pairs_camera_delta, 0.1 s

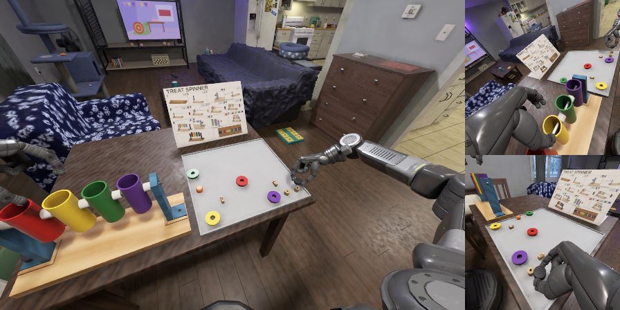R 262 100 660, -38 90 20, -79 -43 44, 12, tips 15 28 124, 15 65 125, 7 44 64, -10 42 56, -22 42 51. L -402 59 345, 21 74 64, -23 68 -70, 60, tips 15 -9 125, 24 -84 126, 6 -85 126, -10 -40 66, -22 -39 60. Base. Head -21 37. Camera 580, 3 -74 -67

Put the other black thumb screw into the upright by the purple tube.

R: position x=-50 y=-4 z=-21 rotation rx=-0.1 ry=+1.0 rz=+0.9 grip=-12 thumb thumb_x=+1 thumb_y=+16 thumb_z=-5 index index_x=+2 index_y=-16 index_z=-5 middle middle_x=+0 middle_y=+0 middle_z=+0 ring ring_x=+0 ring_y=+0 ring_z=+0 little little_x=+0 little_y=+0 little_z=-1 | L: position x=+0 y=+0 z=+0 rotation rx=+0.0 ry=+0.1 rz=-0.1 grip=+1 thumb thumb_x=+0 thumb_y=+0 thumb_z=+0 index index_x=+0 index_y=+0 index_z=+0 middle middle_x=+0 middle_y=+0 middle_z=+0 ring ring_x=+0 ring_y=+0 ring_z=+0 little little_x=+0 little_y=+0 little_z=+0 | base forward=+0 left=+0 turn_left=+0.0
